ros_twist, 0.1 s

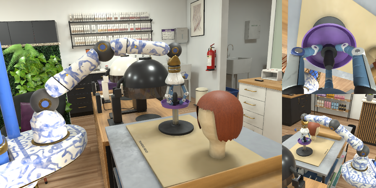R 585 -283 156, 1 0 -100, -50 -87 -1, 38, tips 0 -28 144, 23 14 144, -24 13 144. Base. Camera -163 -903 433, 63 74 -23, 75 -66 -6

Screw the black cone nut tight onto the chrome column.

twist: {linear: {x: 0.001, y: 0.002, z: 0.004}, angular: {x: -0.01, y: 0.00, z: 2.02}}
gripper: {position: 0.055}
thumb: {thumb_x: 0.000, thumb_y: 0.000, thumb_z: 0.000}
index: {index_x: 0.000, index_y: 0.000, index_z: 0.000}
middle: {middle_x: 0.000, middle_y: 0.000, middle_z: 0.000}
cmd_vel: {linear: {x: 0.000, y: 0.000}, angular: {z: 0.00}}
